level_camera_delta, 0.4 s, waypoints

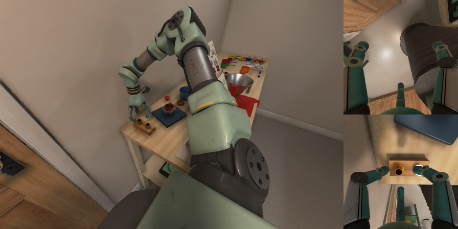R -172 467 526, 0 100 1, 47 1 -88, 61, tips 0 -38 147, 33 19 146, -33 19 146. L -291 331 -68, 0 100 0, 52 0 85, 142, tips 0 82 147, 71 -41 147, -71 -41 147. Base. Head -59 41. Camera 552, 0 66 75, 100 0 0

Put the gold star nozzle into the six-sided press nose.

R500502499499500500501t500500500i499500500m500500500 L501500500500500500500 B500500500
